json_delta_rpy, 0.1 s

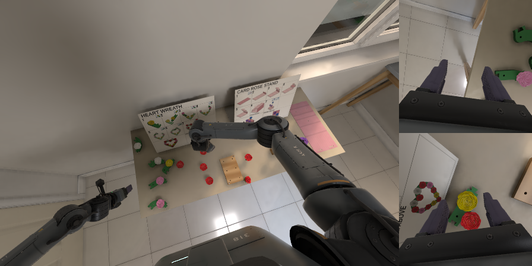R 431 -137 77, 19 -31 -93, -86 -52 0, 66. L 308 380 107, 30 1 -95, 5 -100 0, 66. Base. Camera 214 -16 892, 35 -10 -93, -28 -96 0

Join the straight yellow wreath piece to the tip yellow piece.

{"right": {"position": {"x": 0.2, "y": 0.4, "z": -8.0}}}
